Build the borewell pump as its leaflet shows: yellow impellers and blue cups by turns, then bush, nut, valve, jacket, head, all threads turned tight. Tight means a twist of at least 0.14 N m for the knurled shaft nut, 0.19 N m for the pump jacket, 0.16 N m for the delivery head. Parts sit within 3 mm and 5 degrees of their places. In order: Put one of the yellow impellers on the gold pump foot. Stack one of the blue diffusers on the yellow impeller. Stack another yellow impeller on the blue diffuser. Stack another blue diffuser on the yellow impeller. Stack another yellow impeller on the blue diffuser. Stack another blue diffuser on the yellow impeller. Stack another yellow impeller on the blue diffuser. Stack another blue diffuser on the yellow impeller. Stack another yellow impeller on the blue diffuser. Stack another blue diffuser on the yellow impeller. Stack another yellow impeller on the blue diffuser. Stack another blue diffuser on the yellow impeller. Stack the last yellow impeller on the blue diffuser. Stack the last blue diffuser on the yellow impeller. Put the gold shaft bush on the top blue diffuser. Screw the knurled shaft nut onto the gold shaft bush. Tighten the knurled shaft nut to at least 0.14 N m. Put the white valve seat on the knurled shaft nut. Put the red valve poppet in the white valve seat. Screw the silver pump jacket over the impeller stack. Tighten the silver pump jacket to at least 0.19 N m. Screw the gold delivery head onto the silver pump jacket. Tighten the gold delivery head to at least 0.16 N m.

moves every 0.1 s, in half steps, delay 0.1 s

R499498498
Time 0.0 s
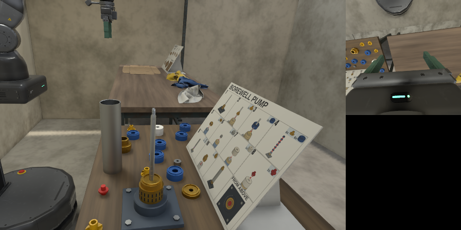C520 R420508547500600500486500599110e340410525

B502498500
B506492500
B511483501
B517474502
B523467502
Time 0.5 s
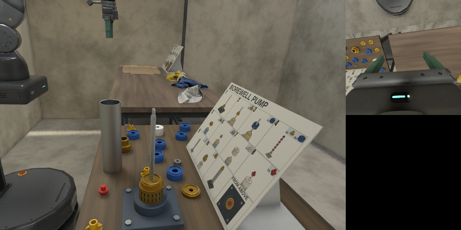C520 R424508543500600500485500599110e342410522

B527460502
B531455502
R499500498 B534450502
B537447502
B538445503
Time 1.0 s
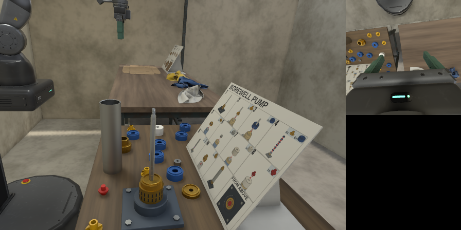C520 R443508523500600500485500599110e361410502

B538444503
B538445503
B537446502
B535449502
B532454502
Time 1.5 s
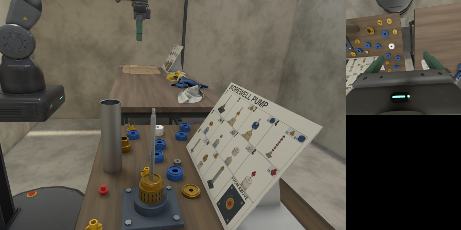C520 R468508498500600500484500599110e385410476

B528460502
B524466502
B519472502
B513480501
B507489500
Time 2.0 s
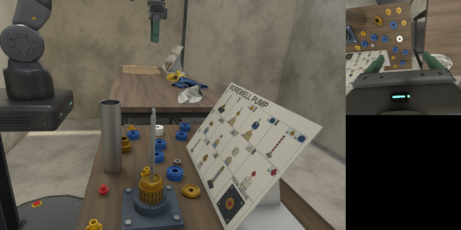C520 R484508481500600500483500599110e403410458

hold
hold
hold
hold
hold
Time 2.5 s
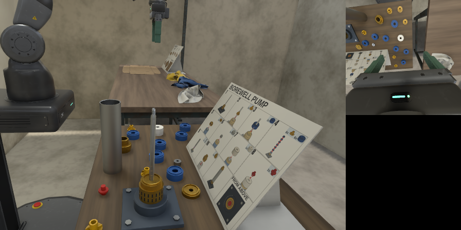C520 R485508480500600500483500599110e405410456

hold
hold
R497502499
R499510498e500512500
R499524498e500528500
R499538498e500540500
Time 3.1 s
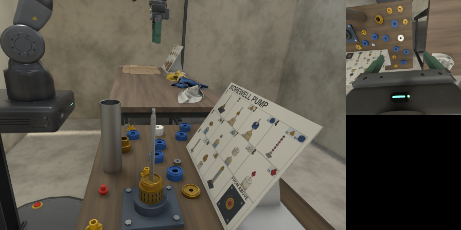C520 R485509480500600500483500599110e405411456

R498548501e503544501
R498552501e504544502
R497548499e503542501
R499542498e500540500
R499538498e499540498
